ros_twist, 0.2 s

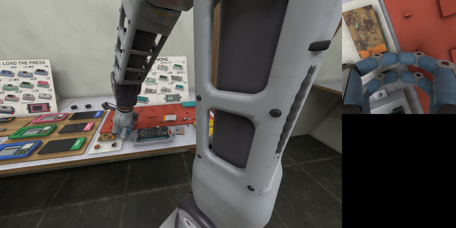R 747 38 9, 31 11 -94, 63 -76 11, 0, tips 18 -8 130, 18 6 130, -18 9 131, -18 -9 131. Base. Head -41 34. Camera 313 132 368, 63 -54 -56, -66 -76 0

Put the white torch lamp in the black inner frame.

twist: {linear: {x: 0.000, y: 0.000, z: 0.039}, angular: {x: 0.00, y: 0.00, z: 0.00}}
gripper: {position: 0.000}
thumb: {thumb_x: 0.000, thumb_y: 0.017, thumb_z: -0.007}
index: {index_x: 0.000, index_y: -0.021, index_z: -0.015}
middle: {middle_x: 0.000, middle_y: -0.025, middle_z: -0.020}
ring: {ring_x: 0.000, ring_y: 0.025, ring_z: -0.020}
cmd_vel: {linear: {x: 0.000, y: 0.000}, angular: {z: 0.00}}
head: {pan: 0.00, tilt: 0.00}
